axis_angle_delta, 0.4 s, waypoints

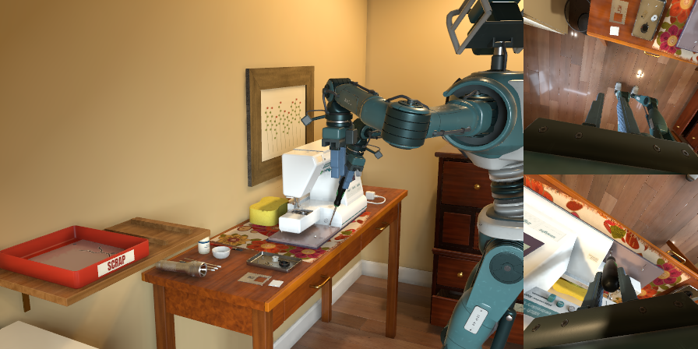R 519 -146 950, 31 -3 -95, -65 72 -24, 25. L 358 328 1095, 1 0 -100, 1 -100 0, 24. Base. Camera -138 1598 1382, 48 -85 -21, -87 -49 -2

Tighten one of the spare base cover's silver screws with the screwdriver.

right position: 0.0 0.1 -0.2; rotation: 0.31 -0.03 -0.95 50.8; gripper: 0.0
left position: 0.0 0.0 0.0; gripper: 2.5
